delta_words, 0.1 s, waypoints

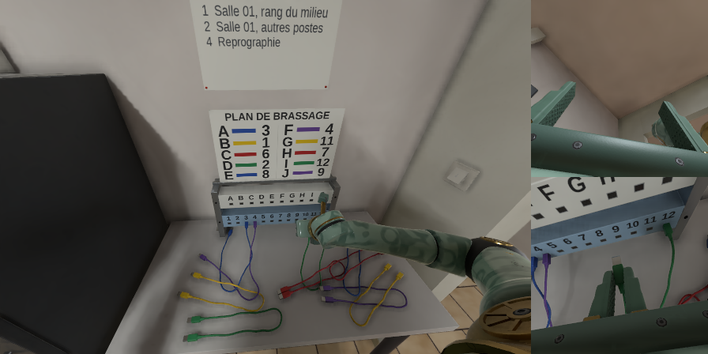R 142 468 428, -5 71 70, 100 1 7, 13. L -390 166 -78, 13 -99 6, 78 6 -63, 110. Base. Head -25 32. Camera 1467, 0 53 85, 100 0 0

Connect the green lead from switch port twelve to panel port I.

R right 31 up 17 away 40 tipnear 3 tipright 1 close 13 L right 0 tipaway 0 B500501500
